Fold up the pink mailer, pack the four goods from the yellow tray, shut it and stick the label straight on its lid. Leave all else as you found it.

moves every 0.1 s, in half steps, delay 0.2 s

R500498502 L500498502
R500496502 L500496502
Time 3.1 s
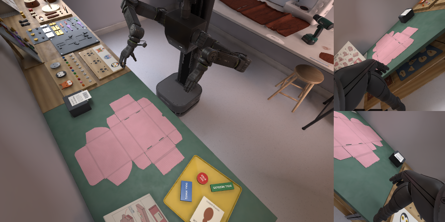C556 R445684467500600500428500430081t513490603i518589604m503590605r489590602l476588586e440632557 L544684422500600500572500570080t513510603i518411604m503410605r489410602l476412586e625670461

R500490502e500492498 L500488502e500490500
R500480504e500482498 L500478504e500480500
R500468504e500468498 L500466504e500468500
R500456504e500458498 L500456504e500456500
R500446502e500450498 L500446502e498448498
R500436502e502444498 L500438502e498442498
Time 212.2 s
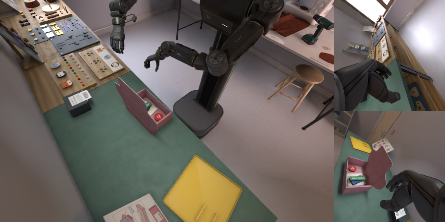C556 R446641443500598483497483402031t512517605i518561605m504560605r490561602l477563591e473599542 L484683457487597480583500445046t513490605i517432605m504432605r490431602l476429591e565627405

hold
R504506500e500510498 L504506500e498508502
R504522502e500526498 L504522502e498524502
R504540502e500542498 L502542502e498542502
R502556500e500556496 L502556500e498554504
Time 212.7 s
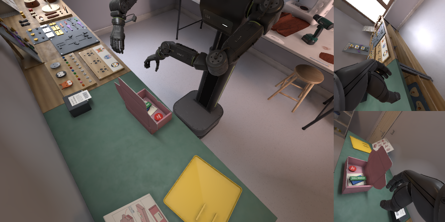C556 R446642443500598483497483402031t512517605i518561605m504560605r490561602l477563591e473600542 L484684457487597480583500445046t513490605i517432605m504432605r490431602l476429591e566628405

R502562500e500558496 L502562500e500558504
R502560500e500558496 L502560500e500556504
R504552500e500554498 L504554502e498554502
R504544500e500552498 L504546502e498550500
R504532500e498544498 L504532500e498540496
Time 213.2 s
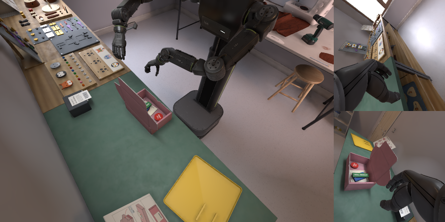C556 R445654443500598483497483402031t512517605i518561605m504560605r490561602l477563591e473611542 L484696457487597480584500445046t513490605i517432605m504432605r490431602l476429591e566640406

hold
L502504500
hold
hold
hold
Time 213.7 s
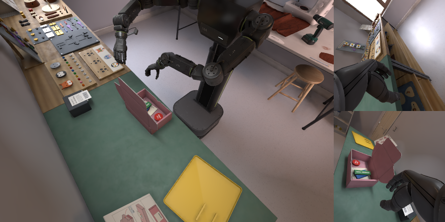C556 R446659443500598483497483402031t512517605i518561605m504560605r490561602l477563591e473617542 L484701457487597480583500445046t513490605i517432605m504432605r490431602l476429591e565645405

hold
Li500499501
Lt500504500i500495501m500497501r500499500
Lt500511500i500487500m500490501r499494501l500497500
Lt500517499i500484499m500484501r500487501l500491498
Lt500516498i500485498m500483499r500485500l501489497
Lt500511498m500488499r500485499l501489496
hold
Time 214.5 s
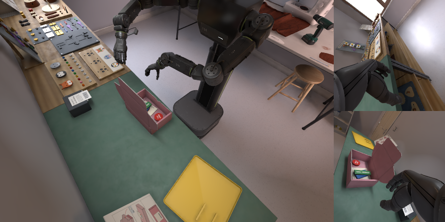C556 R446659443500598483497483402031t512517605i518561605m504560605r490561602l477563591e473617542 L484701457487597480583500445066t512500605i517419606m504422606r489425603l476426591e565645405

Ll500495498
Ll499496498
hold
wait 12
L502496494502496500500
L498486476510488497500
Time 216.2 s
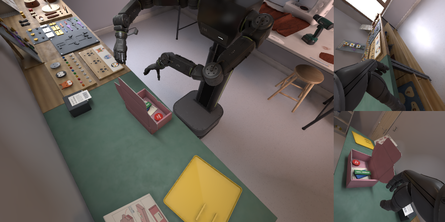C556 R446659443500598483497483402031t512517605i518561605m504560605r490561602l477563591e473617542 L484701457487597480583500445080t512511603i518411604m504411605r489410602l476412585e565645405

L496472448520472497500e525510478
L494456410532456494500e544518467
L497442370541440491500e561524456
L506428329552426493500e579524447
L522416290556418494500e594522440
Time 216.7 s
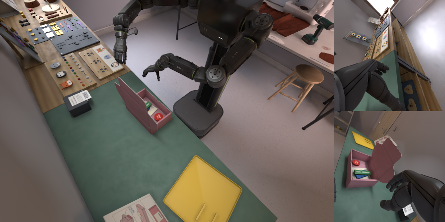C556 R446659443500598483497483402031t512517605i518561605m504560605r490561602l477563591e473617542 L483695445493600494594504465080t512511603i518411604m504411605r489410602l476412585e572647400

L546406256558412496500e608516437
L572400237556410500500e618510438
L600394233552412504500e624504443
L621392245545418507500e623496452
L633392273537428510500e616490460
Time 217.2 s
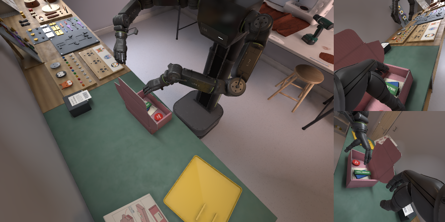C556 R446659443500598483497483402031t512517605i518561605m504560605r490561602l477563591e473617542 L492676398487595530596504528080t512511603i518411604m504411605r489410602l476412585e595650387

L633398309527440510500e600486469
L618412352521452509500e583484478
L591434398513466507500e559486486
L558458440506480506500
L528478474502490502500
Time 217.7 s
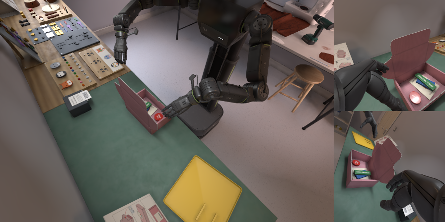C556 R446659443500598483497483402031t512517605i518561605m504560605r490561602l477563591e473617542 L515657361467586539577500564080t512511603i518411604m504411605r489410602l476412585e613649382

hold
hold
R502498502
hold
hold
hold
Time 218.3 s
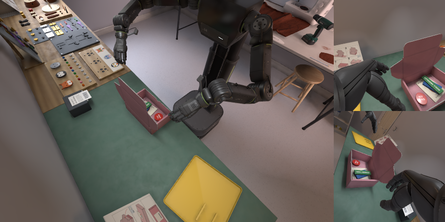C556 R446659443499598483497483402031t512517605i518561605m504560605r490561602l477563591e473617542 L520654356464585538573500569080t512511603i518411604m504411605r489410602l476412585e618647380

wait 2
R504496498498500500500
R509486483490496501500
R519466457474490502500
R531436426454484505500
R537400397432482507500 L502500500
R538362383410488510500e497534460
R524330384395502511500e501544456
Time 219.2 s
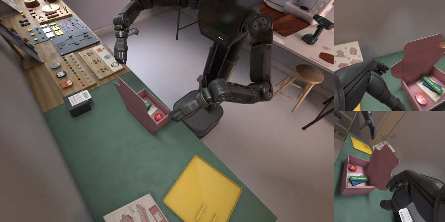C556 R449652434500594466503466406031t512517605i518561605m504560605r490561602l477563591e473619539 L520654356464585538573500569080t512511603i518411604m504411605r489410602l476412585e618647380

R495308402388524508500e505554450
R456308435390550501500e510564443
R410338478405576488500e518578445
R371398519434598470500e526586444 L502498502
R343468549466606446500e534590436
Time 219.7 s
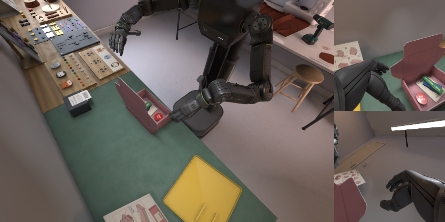C556 R450619412491553416502416446031t512517605i518561605m504560605r490561602l477563591e473626532 L520654356464585538573500569080t512511603i518411604m504411605r489410602l476412585e618647380

R330526558492598418500e534578413
R349580546513572393500e537562391
R403624521528538380500e538546379
R464662494544504383500e536528383
R516676475553474400500e531510396
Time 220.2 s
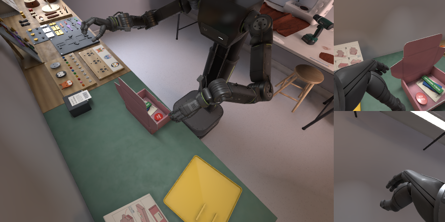C556 R415612420453550427437423488031t512517605i518561605m504560605r490561602l477563591e480643513 L520654356464585538573500569080t512511603i518411604m504411605r489410602l476412585e618647380

R554664464553450420500e524496412
R580636463544438437500e519488427
R588600466531436452500e514486439
R584566472518442463500e511486453
R565540480508456475500e508488465
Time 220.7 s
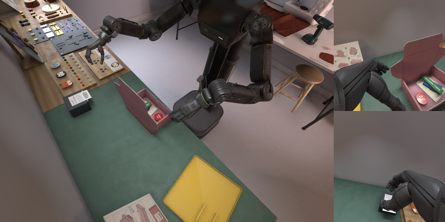C556 R422646415513586450414485452031t512517605i518561605m504560605r490561602l477563591e485644496 L520654356464585538573500569080t512511603i518411604m504411605r489410602l476412585e618647381

R541518489503472486500
hold
hold
hold
hold
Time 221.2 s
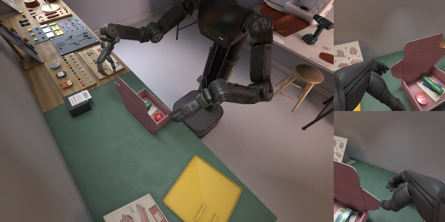C556 R433654411536585461427500431031t512517605i518561605m504560605r490561602l477563591e487643492 L520654356464585538573500569080t512511603i518411604m504411605r489410602l476412585e618647380

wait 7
R502502502t500502500i500499500l500499501 L496498498t500498501i500503501m500501500r500501500l500501500
R510520493t501504499i500498499r500498500l500498501e502504502 L471498482t500489501i500508501m500506500r500506500l500505503e471480488
R517536487t501509498i500496499m500499500e504510504 L441498460t500483501i500513501m500512500r500512500l501509504e437468486
R517534487t500502499i500499500m500501500e504508504 L420498441t500488501i500512500m500512500r500512500e409460488
Rt500505499i500498500m500499500e502504502 L410502438i500511500m500512500r500512500l501507503
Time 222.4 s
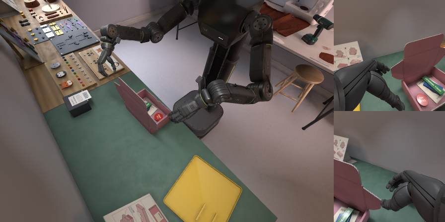C556 R434656410536585462427500431026t513522604i518559605m504560605r490560602l477562592e487644492 L516654353464585539573500569072t512503604i517419606m504417605r489416602l476416588e614645379

Rt500496501i500501501 L413518452t501499499i500511500m500512500r500512500l500508502
L422534469t500498498i500512500m500512500r500512500l500512502
R502498504t500496501i500501500 L447532488t500493499i500511500m500512500r500512500l500515501
Lt500490500i500505500m500505500r500505500l500511500
Lt500489500i500504500m500505500r500505500l500504500
